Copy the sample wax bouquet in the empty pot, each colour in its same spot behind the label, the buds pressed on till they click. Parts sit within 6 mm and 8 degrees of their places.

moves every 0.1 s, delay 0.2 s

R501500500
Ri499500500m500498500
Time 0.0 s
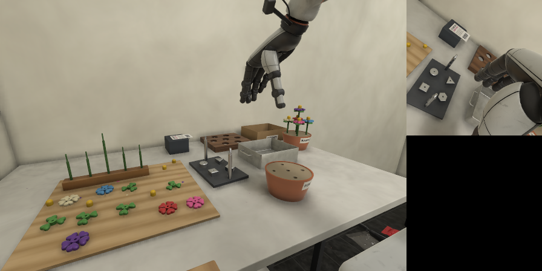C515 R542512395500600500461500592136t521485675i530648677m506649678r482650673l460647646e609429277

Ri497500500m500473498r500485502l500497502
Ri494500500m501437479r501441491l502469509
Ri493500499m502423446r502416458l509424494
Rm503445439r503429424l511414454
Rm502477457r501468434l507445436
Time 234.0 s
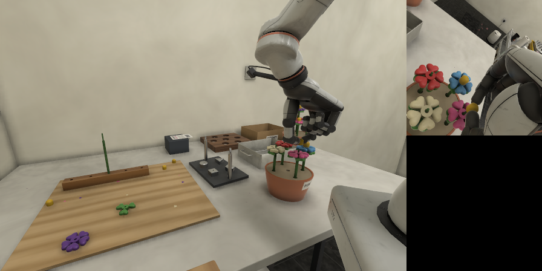C515 R569543378500600500593500536003t524548654i526582657m509563592r485560582l469559574e583414294

hold
hold
R500500499
R500500499
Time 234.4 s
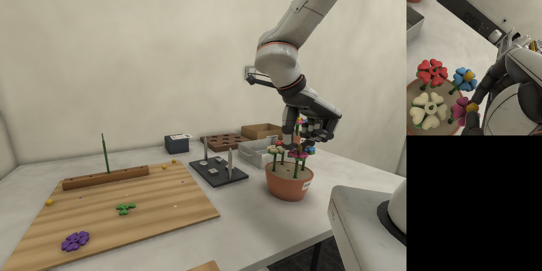C515 R569547378500600500593500536003t524548654i526582657m509563592r485560582l469559574e581414297

hold
hold
R500501500499500501500t501507498i501493497
R500503501497500501500t501511496i502489494
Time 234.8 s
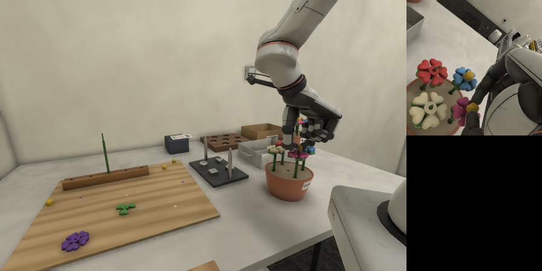C515 R569547378500600500593500536003t524548654i526582657m509563592r485560582l469559574e581414297

R500505501497500501500t501512495i502488493m500501499r500501499l500500499
R500507500t501512495i502488494m500501498r500501498
R500507499
R500509499499500501500r500501498l501501499
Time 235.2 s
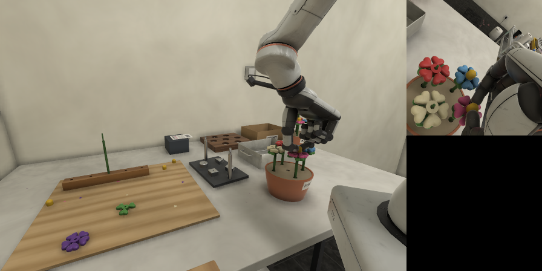C515 R569549378499600497593502535002t524549654i526581656m509563591r486560581l469559574e580414299

R501508499496500504500t502512496m500500499
R502506499495500507500
R501502499
R500497498500500500500
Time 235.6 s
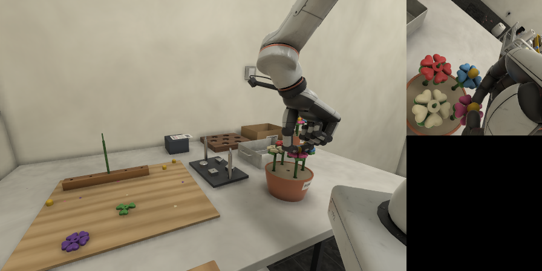C515 R569550378495600494593507535003t524548653i526581655m509564589r486561580l469560572e580414300

R499494498501500498500
R499492499
R500494500
hold
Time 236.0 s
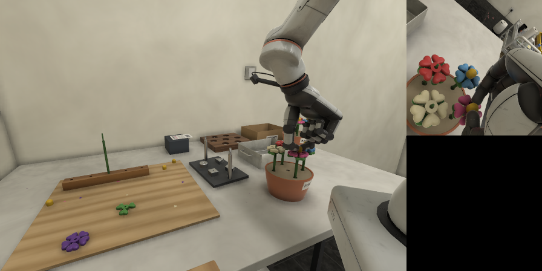C515 R569548378494600494593508535002t524549655i526581656m509564589r486561580l469560572e581414297

R500499500
hold
hold
R500503499500504500500
R500506499500507500500t501510496i501491496
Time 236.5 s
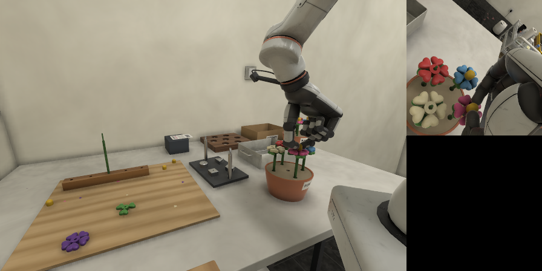C515 R569547378494600494593508535002t524549655i526581656m509564589r486561580l469560572e582414296

R500505500500505500500t500503499i500497499
Rt500499500i500501500
Rt500499500i500501500
Rt500498499i500502499
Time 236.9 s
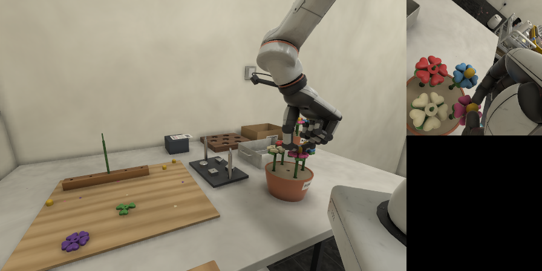C515 R569549378493600494595508529003t524548655i526582657m509564589r486561580l469560572e580414299

Rt500498499i500502499
Rt501497500i500503500
Ri500504500m500499502r500499502l500499502
Rt501500500m500499508r500500505l500500504
Ri499502500m500497510r500497508l500498505
